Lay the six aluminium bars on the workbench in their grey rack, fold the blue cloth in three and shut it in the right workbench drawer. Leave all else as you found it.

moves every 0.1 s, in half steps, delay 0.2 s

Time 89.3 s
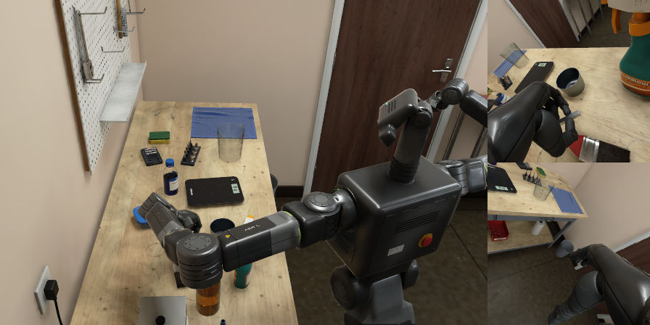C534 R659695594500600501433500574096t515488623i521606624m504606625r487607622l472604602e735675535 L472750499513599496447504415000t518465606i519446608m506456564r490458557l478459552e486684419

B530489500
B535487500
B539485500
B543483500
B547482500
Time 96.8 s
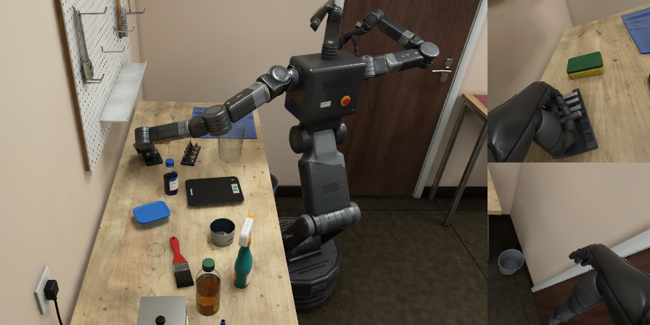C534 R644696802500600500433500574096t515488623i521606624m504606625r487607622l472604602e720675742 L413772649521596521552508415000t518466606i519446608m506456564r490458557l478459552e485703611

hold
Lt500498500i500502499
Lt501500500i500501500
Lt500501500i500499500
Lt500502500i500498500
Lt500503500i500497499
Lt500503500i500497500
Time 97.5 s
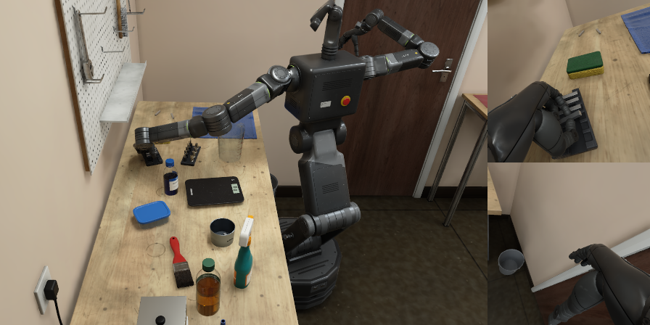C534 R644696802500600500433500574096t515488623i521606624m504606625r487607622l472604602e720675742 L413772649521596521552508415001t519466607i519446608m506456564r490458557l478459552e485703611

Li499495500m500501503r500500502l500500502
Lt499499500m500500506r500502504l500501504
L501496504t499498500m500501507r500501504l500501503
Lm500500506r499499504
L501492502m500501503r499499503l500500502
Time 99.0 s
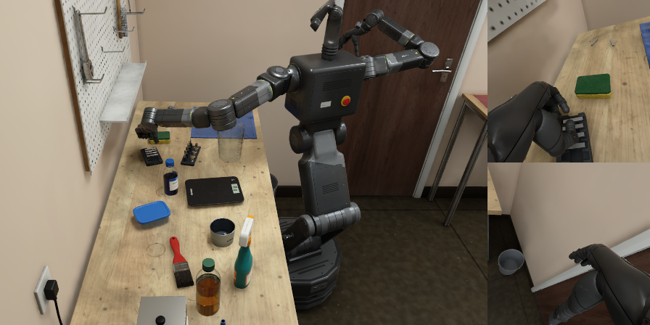C534 R645696802500600500433500574096t515488623i521606624m504606625r487607622l472604602e720675743 L414757663514597519567505426005t517468607i518439608m506457574r490460566l479461559e488689605

L509500608492470502500
L509500602494470502500
L509500602494470502500e457500552
L506500607492468502500
L503498610490466503500
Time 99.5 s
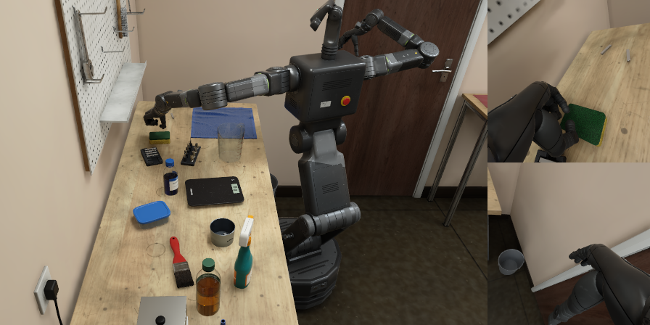C534 R644696802500600500433500574096t515488623i521606624m504606625r487607622l472604602e720675742 L415757687508599515582501443005t517468607i518439608m506457574r490460566l478461560e480678614

L501496615491466505500
L504498618491466505500
L504498620491464505500
L505500617488464503500
L506502619488466503500
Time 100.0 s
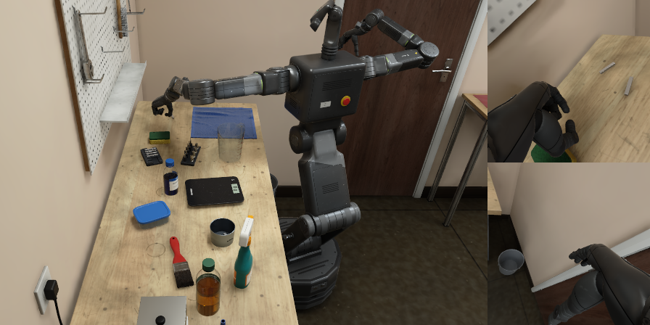C534 R644696802500600500433500574096t515488623i521606624m504606625r487607622l472604602e720675742 L417757718502600508596500471005t517468607i518439608m506457574r490460566l478461560e465686639

L506520607490470503500e481526633
L506544590494476500500
L503560560494480500500
L502564527496484499500
L499546504
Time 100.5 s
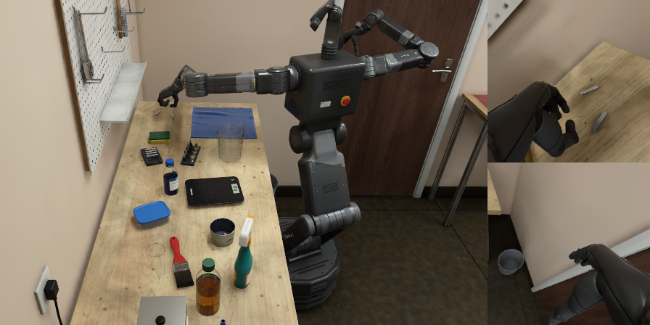C534 R644696803500600500433500574096t515488623i521606624m504606625r487607622l472604602e720675742 L418761742500600501600500494005t517468607i518439608m506457574r490460566l478461560e461692665

hold
hold
hold
L502498499
L505502503
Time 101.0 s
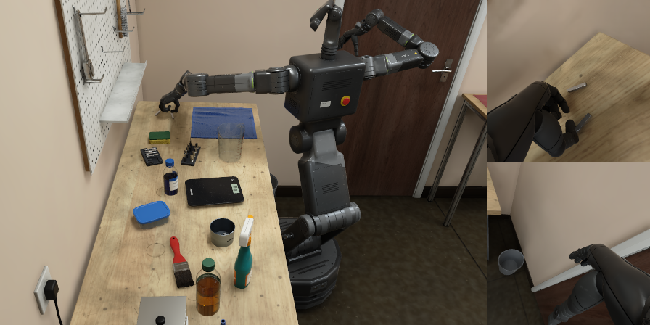C534 R644696803500600500433500574096t515488623i521606624m504606625r487607622l472604602e720675742 L418771745500600499600500502005t517468607i518439608m506457574r490460566l478461560e462696673

L514514506500504500500
L520522511500508500500
L515524508
L507520504
L502518501
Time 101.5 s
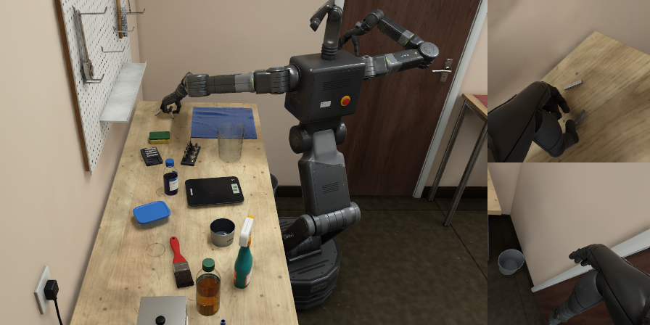C534 R644696803500600500433500574096t515488623i521606624m504606625r487607622l472604602e720675742 L421774747500600499600500498005t517468607i518439608m506457574r490460566l478461560e462698674

L502514499
hold
hold
L500498500
hold
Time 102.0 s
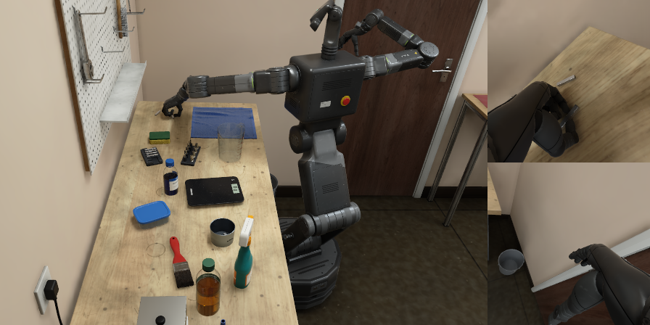C534 R645696803500600500433500574096t515488623i521606624m504606625r487607622l472604602e720675742 L421777747500600499600500498005t517468607i518439608m506457574r490460566l478461560e462699675

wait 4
L499498498
hold
hold
hold
L500502500502500499500t500496500i501505500
L501502502t500495500
L501502502i501505500
Li500505500
Lt500501499i500502499
Lt501499498i501503498m500500497r500499498l501499498
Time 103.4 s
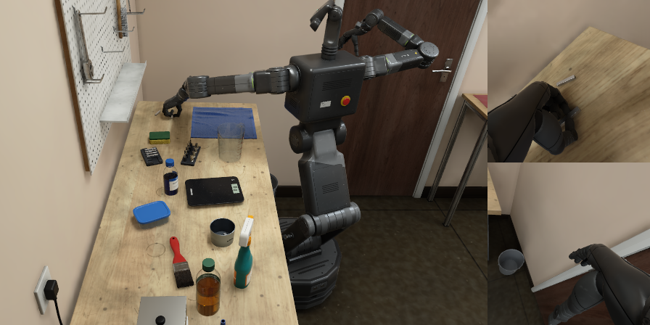C534 R645696803500600500433500574096t515488623i521606624m504606625r487607622l472604602e720675742 L421777747500600500600500498000t517464607i519443608m506457574r490460566l478461560e462699674

Li501502498r500500497
Lt501496498i501504499m500500497r500500497l501500497
Li500503499m500500497r500500497l500500497
L500496500m500500497r500500497
L501486498i500503499m500500497r500500497l500500498
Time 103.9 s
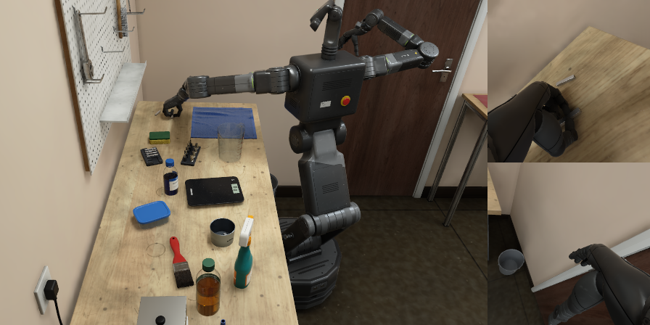C534 R645696803500600500433500574096t515488623i521606624m504606625r487607622l472604602e720675742 L421778747500600500600500498000t518464606i519445607m506457571r490460563l479461557e462699674

L500470492m500500497r500499497l501499498
L497454476501504502500m500500497l501499498
L495444454502510501500
L493442427504522501500m500499498r500499499l500499499
L494448404508532500500
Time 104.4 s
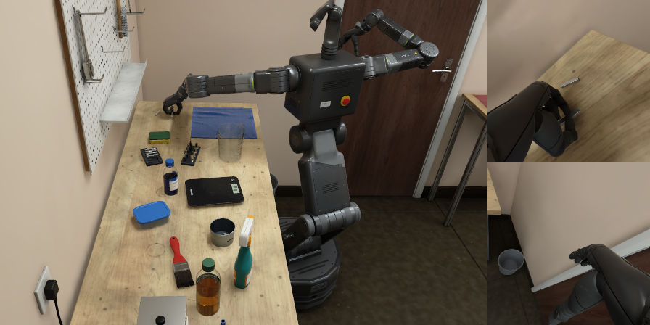C534 R644696803500600500433500574096t515488623i521606624m504606625r487607622l472604602e720675742 L421773745500600500600500497000t518464606i519445608m507457566r490459559l479460554e462697671

L500458387508534500500
L507468381510534499500
L509476381510534499500
L509486381508534498500
L505494382507534496500e558464393
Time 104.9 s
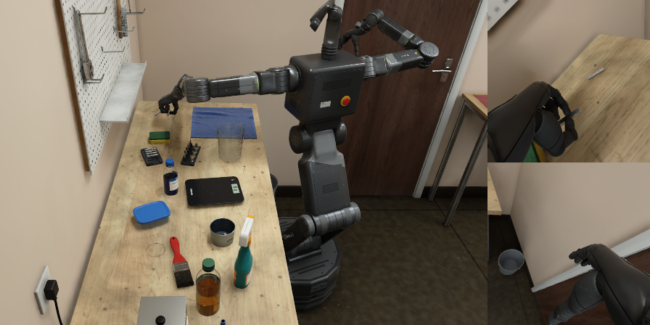C534 R644696802500600500433500574096t515488623i521606624m504606625r487607622l472604602e720675742 L421761719500600507595502470000t518464606i519445608m507456565r490458558l479459553e467685634

L499502384509536495500e556464415
L494506404509532495500
L492506425506526498500
L491506440506522498500
L489506441503520497500e523508472
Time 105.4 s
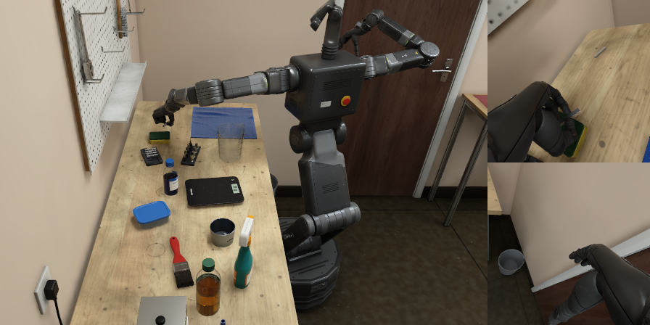C534 R645696802500600500433500574096t515488623i521606624m504606625r487607622l472604602e720675742 L422760693506599513585502447000t518464606i519445608m507456565r490458558l479459553e478677616

L489506434503522497500e532542459
L493508433505526496500
L493508427507528496500
L491512413507534496500
L489514399509538495500
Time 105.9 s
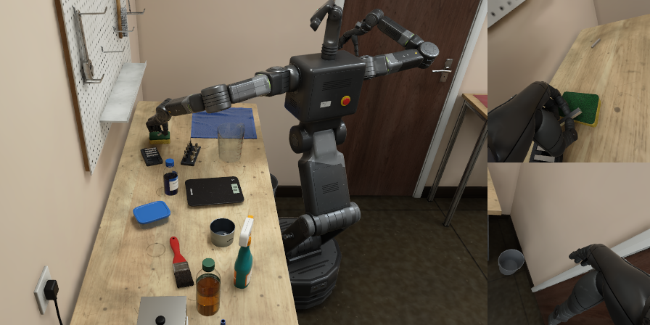C534 R645696802500600500433500574096t515488623i521606624m504606625r487607622l472604602e720675742 L419762677510598516573503432000t518464606i519445608m507456565r490458558l479459553e485681608

L488516395509540495500
L489514401509538495500i501504498r499499499l500500499
L491518421505528496500
L495522447501516498500e486536523
L498518473
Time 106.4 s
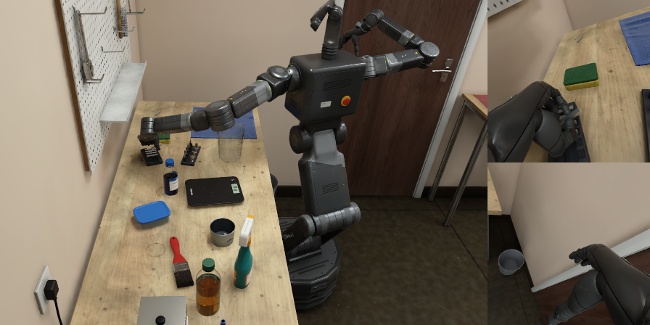C534 R644696802500600500433500574096t515488623i521606624m504606625r487607622l472604602e720675742 L417766650521596519547507412000t518464606i519445608m507456564r490458558l479459552e486698609

L500508492
hold
hold
hold
hold
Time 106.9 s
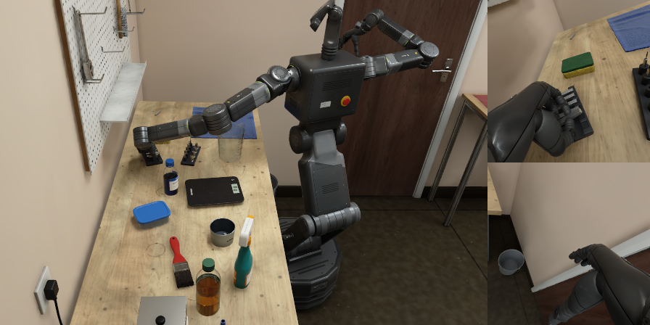C534 R645696802500600500433500574096t515488623i521606624m504606625r487607622l472604602e720675742 L416770645522596518544507410000t518464606i519445608m507456564r490458557l478459552e485701610

hold
L501498504
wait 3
L496500501
L492500500500498500500
L492500502501496502500
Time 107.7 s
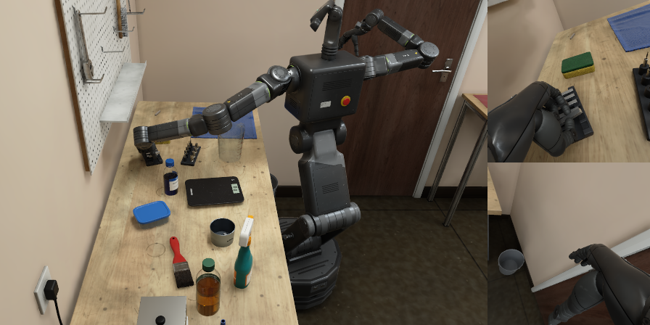C534 R644696802500600500433500574096t515488623i521606624m504606625r487607622l472604602e720675743 L416770645522596518544507410000t518464606i519445608m507456564r490458557l478459552e485701611

L495500504
L499502502498498501500e502512499
L501502502e502518501
L501504502e502514501
L501506502e501506502
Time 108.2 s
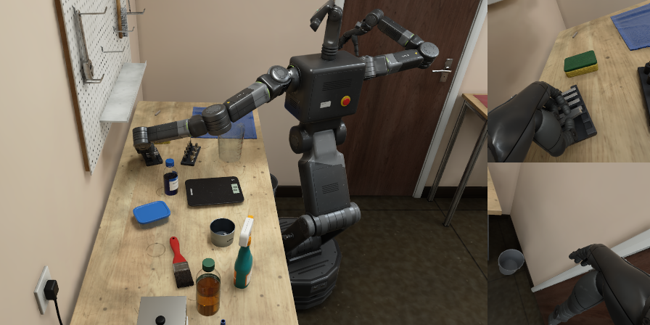C534 R644696802500600500433500574096t515488623i521606624m504606625r487607622l472604602e720675743 L415771645521596518545507411000t518464606i519445608m507456564r490458557l478459552e485703611

L501508502
L501506502
hold
hold
L501498502
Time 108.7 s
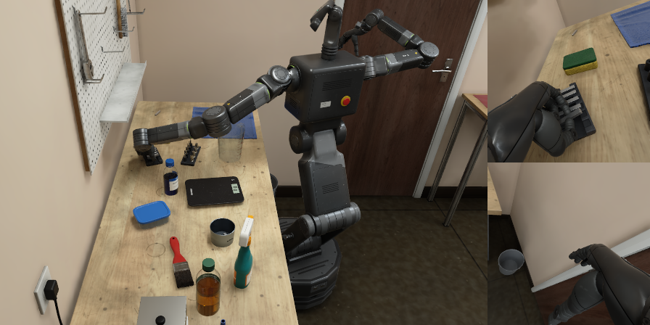C534 R644696802500600500433500574096t515488623i521606624m504606625r487607622l472604602e720675742 L415772645521596518545507411000t518464606i519445608m507456564r490458557l478459552e485705612

hold
hold
Lt500498500i500502499
Lt501500500i500501500
Lt500501500i500499500
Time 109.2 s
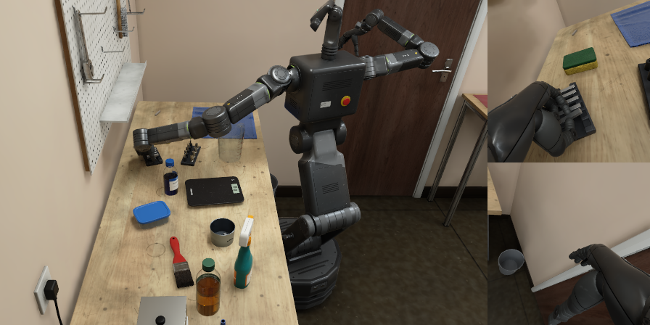C534 R644696802500600500433500574096t515488623i521606624m504606625r487607622l472604602e720675742 L415772645521596518545507411000t518464606i519445608m507456564r490458557l478459552e485705612

Lt500502500i500498500
Lt500502500i500497500
Lt500503500i500497500
Lt500502500i499496500m500500502r500500502l500501502
Lt500499500m500501505l501502502
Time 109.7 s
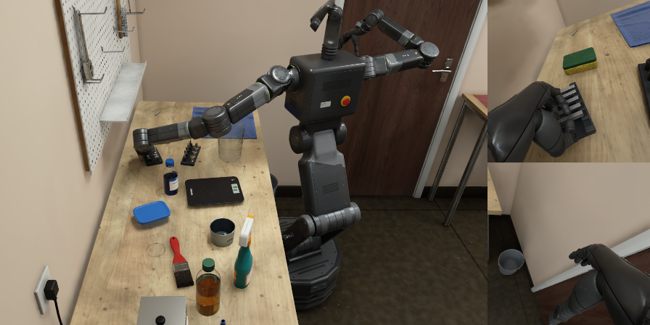C534 R644696802500600500433500574096t515488623i521606624m504606625r487607622l472604602e720675742 L415772645521596518545507411003t518467606i519443608m507456564r490458557l478459552e485705612

Lt500499500i499497500l501502502
L501496504r500500502l500500502
L501492504l500500501
L501490502m500500501r500502503l500500502
L502482506m500500503r500502503
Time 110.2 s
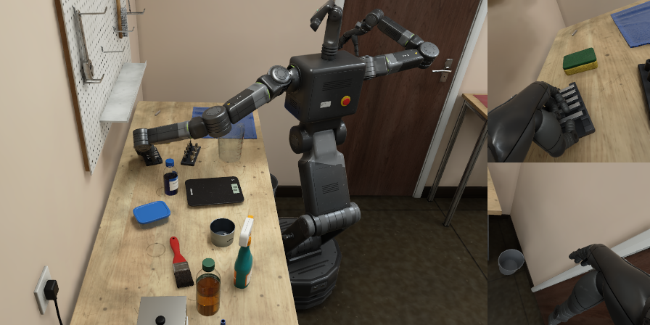C534 R644696802500600500433500574096t515488623i521606624m504606625r487607622l472604602e720675742 L415772645521596518545507411004t518467606i518438608m507457569r490458560l478460555e485705612

L501468512m500500504r500502503l500500503
L505462538498498501500i500501500r500500502
L509472572497492503500r500500502
L513482600495488506500r500500502l501500501
L515484614495484506500m500500501l501500501
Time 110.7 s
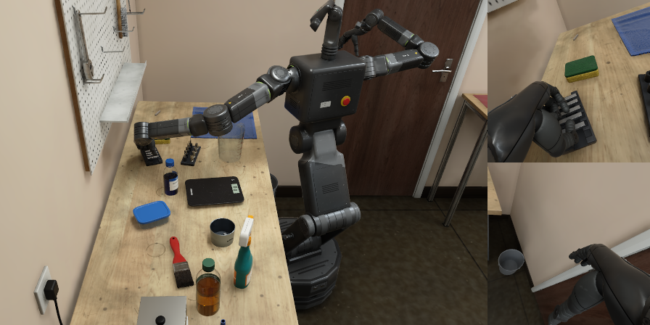C534 R644696802500600500433500574096t515488623i521606624m504606625r487607622l472604602e720675742 L415766649521596518546506412005t518467606i518439608m507457573r490460564l478461558e486702610

L514486619493484506500
L515486621493482506500l500500501
L514488619493482506500
L515486621493482506500
L515488621493484506500
